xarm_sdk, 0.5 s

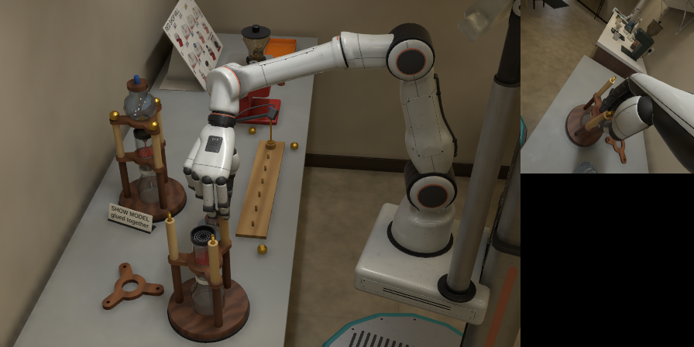R 492 281 287, -2 3 -100, -12 99 3, 15, tips 20 46 176, 34 82 178, 9 82 178, -14 61 80, -31 60 72. Base. Camera -57 1322 1244, 32 -74 -59, -92 -39 -1
arm.set_servo_cartesian([491.9, 281.4, 287.4, 178.3, -1.1, -173.2])
arm.set_gripper_position(93)
arm.move_thumb(20.2, 45.9, 176.4)
arm.move_index(34.0, 81.9, 178.3)
arm.move_middle(9.0, 82.4, 178.4)
arm.move_ring(-14.4, 60.6, 79.6)
arm.move_little(-31.2, 59.6, 72.1)
base.move(0.0, 0.0, 0.0)

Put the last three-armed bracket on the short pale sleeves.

arm.set_servo_cartesian([492.3, 281.1, 287.5, 178.3, -1.1, -173.2])
arm.set_gripper_position(206)
arm.move_thumb(21.2, 38.9, 176.4)
arm.move_index(33.7, 93.6, 178.3)
arm.move_middle(9.0, 92.4, 178.4)
arm.move_ring(-14.0, 57.6, 88.2)
arm.move_little(-29.2, 54.7, 80.3)
base.move(-0.1, 0.2, 0.0)
